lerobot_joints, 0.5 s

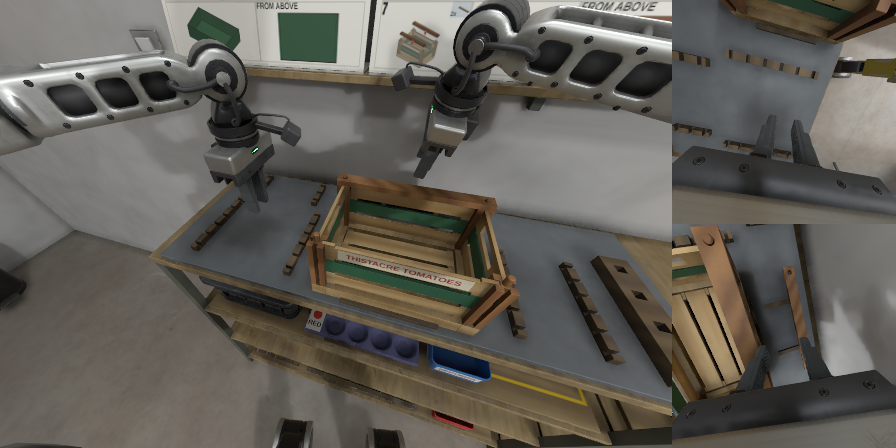R joints 103 34 -90 90 -92 85 -21, 534 -131 201, 30 6 -95, 94 -21 28, 44. L joints 101 44 -93 101 -81 93 -45, 446 183 153, 0 0 -100, -98 21 0, 22. Torso joints 407. Base. Camera 121 7 423, 71 6 -70, 8 -100 0
{"right_j1.pos": 102.9, "right_j2.pos": 34.0, "right_j3.pos": -89.5, "right_j4.pos": 90.5, "right_j5.pos": -92.0, "right_j6.pos": 85.2, "right_j7.pos": -21.1, "right_grip.pos": 40, "left_j1.pos": 100.9, "left_j2.pos": 43.9, "left_j3.pos": -92.8, "left_j4.pos": 101.2, "left_j5.pos": -81.4, "left_j6.pos": 93.3, "left_j7.pos": -44.8, "left_grip.pos": 20, "t1.pos": 407.0, "forward.pos": 0.0, "left.pos": 0.0, "turn_left.pos": 0.0}

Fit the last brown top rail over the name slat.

{"right_j1.pos": 92.2, "right_j2.pos": 38.6, "right_j3.pos": -92.9, "right_j4.pos": 86.7, "right_j5.pos": -101.7, "right_j6.pos": 64.5, "right_j7.pos": -28.4, "right_grip.pos": 43, "left_j1.pos": 100.8, "left_j2.pos": 43.8, "left_j3.pos": -92.8, "left_j4.pos": 101.1, "left_j5.pos": -81.5, "left_j6.pos": 93.3, "left_j7.pos": -44.8, "left_grip.pos": 20, "t1.pos": 407.8, "forward.pos": 0.0, "left.pos": 0.0, "turn_left.pos": 0.0}
